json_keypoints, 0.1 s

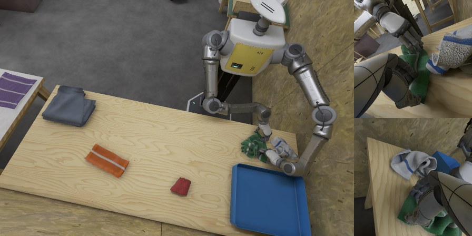R 432 272 24, 0 0 -100, 73 68 0, 45, tips 14 20 134, 25 81 136, 7 82 135, -12 82 132. L 600 295 24, 0 0 -100, 86 50 0, 45, tips 14 -20 134, 25 -81 135, 7 -82 135, -11 -82 131. Base. Camera 950 -362 1150, -43 0 -90, -16 98 8
{"right": {"points": [431.7, 272.9, 144.3, 407.8, 250.2, 24.4, 455.5, 294.8, 24.2], "thumb": [13.5, 20.0, 134.5], "index": [24.9, 81.2, 135.7], "middle": [6.6, 81.8, 135.3], "ring": [-11.6, 82.5, 131.8]}, "left": {"points": [600.1, 294.7, 144.1, 628.0, 311.4, 24.1, 571.8, 278.6, 24.1], "thumb": [13.7, -20.4, 133.7], "index": [24.8, -81.5, 135.0], "middle": [6.7, -81.9, 135.2], "ring": [-11.1, -82.4, 131.4]}, "base": [0.0, 0.0, 0.000]}

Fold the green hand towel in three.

{"right": {"points": [431.5, 273.2, 142.2, 407.5, 250.4, 22.4, 455.2, 295.0, 22.1], "thumb": [13.4, 20.6, 134.5], "index": [24.8, 81.1, 135.6], "middle": [6.6, 82.0, 135.3], "ring": [-11.6, 82.6, 131.8]}, "left": {"points": [600.2, 294.9, 142.7, 628.2, 311.7, 22.7, 571.9, 278.8, 22.7], "thumb": [13.4, -21.1, 133.7], "index": [24.8, -81.6, 135.0], "middle": [6.7, -82.0, 135.2], "ring": [-11.1, -82.5, 131.4]}, "base": [0.1, -0.1, 0.000]}
